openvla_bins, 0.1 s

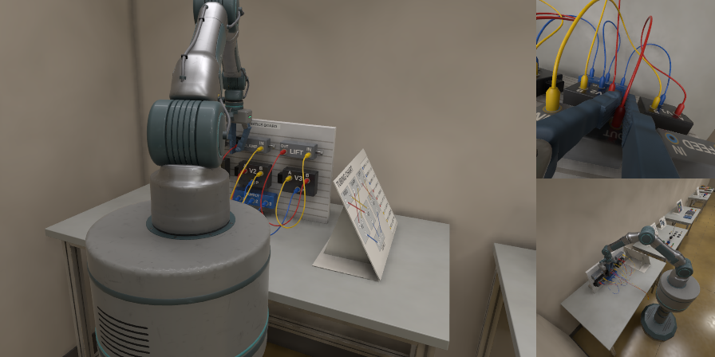R -121 -102 1418, -2 95 32, -92 -15 37, 9. Base. Camera 593, 3 -95 -31

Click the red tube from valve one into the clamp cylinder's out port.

128 128 128 128 128 128 58 128 128 128
